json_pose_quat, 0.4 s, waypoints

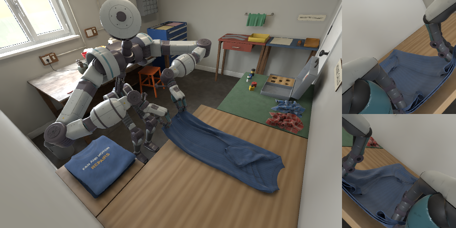R 585 -181 114, 24 7 -97, 93 27 25, 2, tips 22 47 152, 30 68 154, 6 70 154. L 578 -10 114, 22 -8 -97, -94 26 -24, 0, tips 22 -49 152, 29 -66 154, 6 -68 153. Base. Camera 1102 -712 797, -51 58 -63, 79 61 -8
{"right": {"position": [0.585, -0.181, 0.114], "rotation": [0.076, 0.594, 0.795, 0.101], "gripper": 0.002, "thumb": [0.022, 0.047, 0.152], "index": [0.030, 0.068, 0.154], "middle": [0.006, 0.070, 0.154]}, "left": {"position": [0.578, -0.010, 0.114], "rotation": [0.067, -0.599, 0.792, -0.099], "gripper": 0.000, "thumb": [0.022, -0.049, 0.152], "index": [0.029, -0.066, 0.154], "middle": [0.006, -0.068, 0.153]}, "base": [0.000, 0.000, 0.000]}

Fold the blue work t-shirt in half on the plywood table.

{"right": {"position": [0.565, -0.181, 0.185], "rotation": [0.018, 0.598, 0.801, 0.022], "gripper": 0.000, "thumb": [0.022, 0.056, 0.149], "index": [0.030, 0.061, 0.151], "middle": [0.006, 0.067, 0.153]}, "left": {"position": [0.560, -0.010, 0.184], "rotation": [0.012, -0.603, 0.797, -0.022], "thumb": [0.023, -0.058, 0.149], "index": [0.029, -0.059, 0.151], "middle": [0.006, -0.065, 0.152]}}
